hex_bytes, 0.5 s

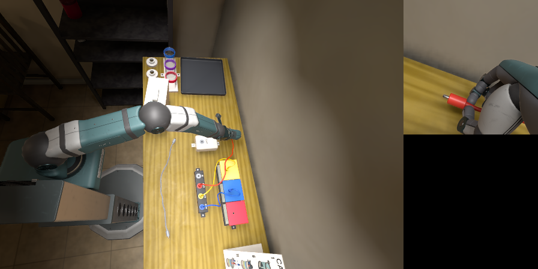R 303 975 430, 4 95 32, 100 -1 -10, 0, tips 18 36 106, 20 53 107, 6 44 63. Base. Camera 1818, 13 91 39, 99 -14 0

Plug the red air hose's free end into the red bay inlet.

8506DF4FB7D261B53FFFC800800800800800800800800800800800800
